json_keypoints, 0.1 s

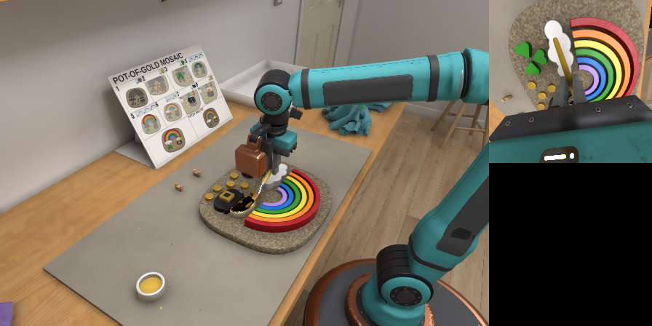R 403 214 101, 3 -8 -100, -96 -27 0, 10. Camera -124 783 645, 61 -55 -57, -65 -76 2
{"arm": {"points": [399.6, 223.3, 220.2, 417.3, 217.6, 100.7, 388.3, 209.5, 100.6]}}

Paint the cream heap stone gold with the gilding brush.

{"arm": {"points": [399.0, 224.1, 219.2, 414.8, 217.4, 99.7, 389.3, 210.3, 99.6]}}
